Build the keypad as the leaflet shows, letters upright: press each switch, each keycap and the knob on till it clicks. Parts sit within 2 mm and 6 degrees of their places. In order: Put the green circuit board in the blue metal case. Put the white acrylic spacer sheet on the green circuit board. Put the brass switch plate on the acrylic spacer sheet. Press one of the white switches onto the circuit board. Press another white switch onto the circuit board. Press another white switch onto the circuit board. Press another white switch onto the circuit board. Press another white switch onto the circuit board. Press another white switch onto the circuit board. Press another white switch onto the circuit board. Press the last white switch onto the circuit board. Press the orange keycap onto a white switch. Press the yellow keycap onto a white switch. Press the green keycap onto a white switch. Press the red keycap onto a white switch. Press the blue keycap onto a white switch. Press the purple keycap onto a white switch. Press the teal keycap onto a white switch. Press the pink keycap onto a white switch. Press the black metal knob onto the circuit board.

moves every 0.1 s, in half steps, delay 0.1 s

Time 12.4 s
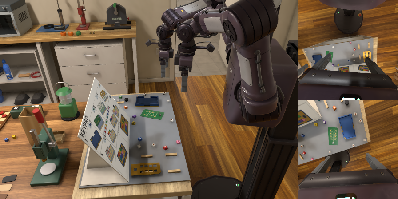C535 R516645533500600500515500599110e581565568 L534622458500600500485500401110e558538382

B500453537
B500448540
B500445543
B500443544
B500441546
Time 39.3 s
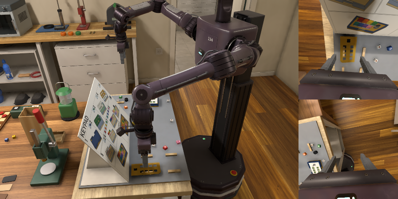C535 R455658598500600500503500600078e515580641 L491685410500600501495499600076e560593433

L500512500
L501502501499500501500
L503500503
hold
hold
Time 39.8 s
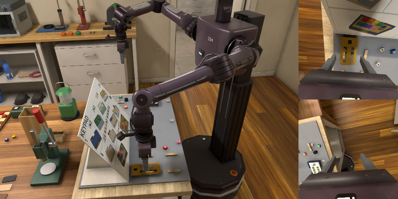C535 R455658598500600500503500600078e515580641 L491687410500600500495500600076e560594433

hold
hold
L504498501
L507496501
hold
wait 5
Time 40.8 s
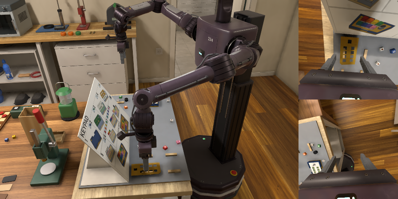C535 R455658598500600500503500600078e515580641 L491686410500600500495500600076e560593432

L501528501
L500554503e483548505
L501560501
L503550500
L504532501
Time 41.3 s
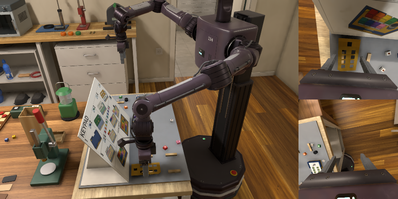C535 R454658598500600500503500600078e515580641 L490699411500600500495500600076e558602433

L504514501
L504504499
L504502493
L504500484
L503500480
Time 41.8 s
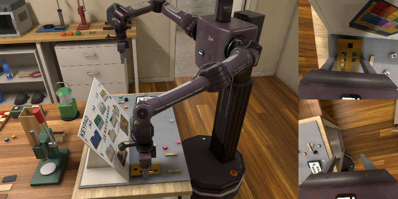C535 R455658598500600500503500600078e515580641 L491700409500600500495500600076e557603433

L504500479
L506500480
L506500486
L504500490e489518511
L504500499
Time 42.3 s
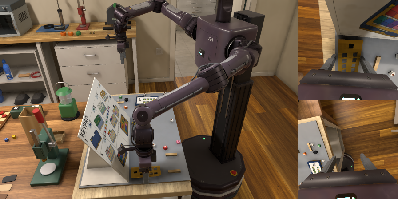C535 R455658598500600500503500600078e515580641 L491700405500600500495500600076e556605435

L504500504
hold
hold
hold
hold
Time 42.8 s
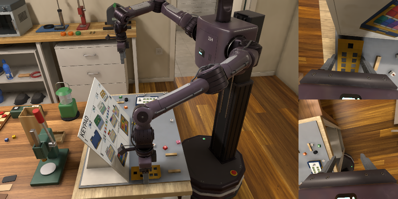C535 R455658598500600500503500600078e515580641 L491700405500600500495500600076e556605434

hold
hold
L504492504
L504484504500500500460
L504486501500500500460
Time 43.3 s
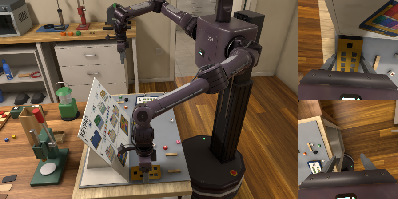C535 R455658598500600500503500600078e515580641 L491699406500600500495500600076e557604434

L504494501500500500460
hold
L501500501499500501460
L503500500499500501490
L504500501500500500490
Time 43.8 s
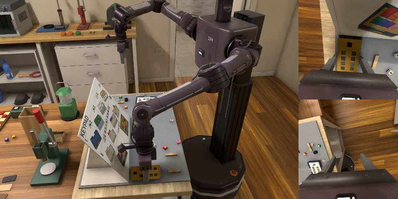C535 R455658598500600500503500600078e515580641 L491698406500600499495500600069e557604434

L504500501500500500490
hold
hold
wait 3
L504484510
L504468521
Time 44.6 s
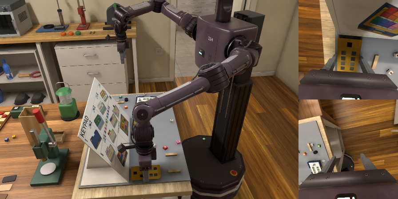C535 R455658598500600500503500600078e515580641 L491697407500600499495501600069e557603433

L504462547501502501500
L506466575
L508468602500502500500
L507474619
L506480626501502499500
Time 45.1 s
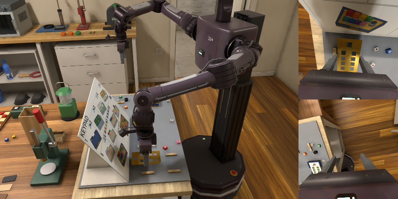C535 R455658598500600500503500600078e515580641 L491689426499600499496501600069e563596429

L504484627501502499500e480482520
L506486629500502500500e473478527
L507490627500502500500e470486529
L506492629e461490538
L507494627501504499500e454482550
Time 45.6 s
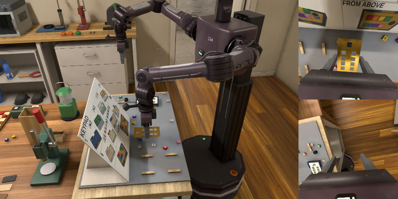C535 R455658598500600500503500600078e515580641 L492686461500600499498501600069e557592436

L506494626
L506496626501502501500
L507498627501502501500
L506500626e453490577
L506502626500504500500e454484590
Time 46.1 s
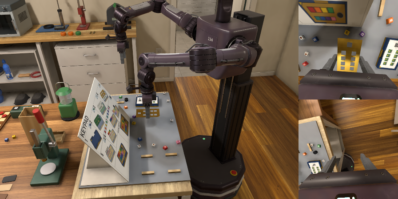C535 R455658598500600500503500600078e515580641 L494685497500600500500500600069e544590453

L506502623
L506506617
L506508603501502501500
L505510579
L505510554
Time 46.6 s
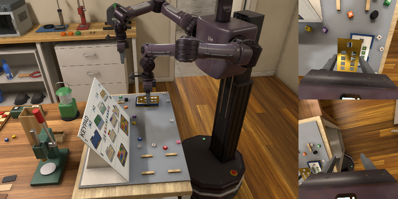C535 R454658599500600500503500600078e514580641 L495687529500600500503500600069e536592474

L504508530
L503506511
hold
hold
hold
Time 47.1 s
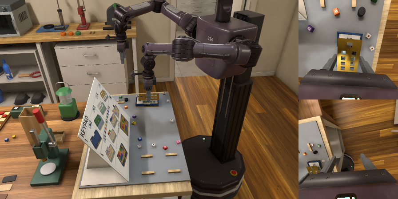C535 R455658598500600500503500600078e514580641 L495689535500600500503500600069e535594478

hold
hold
L503498497
hold
L503498497
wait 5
L493506499501502499500
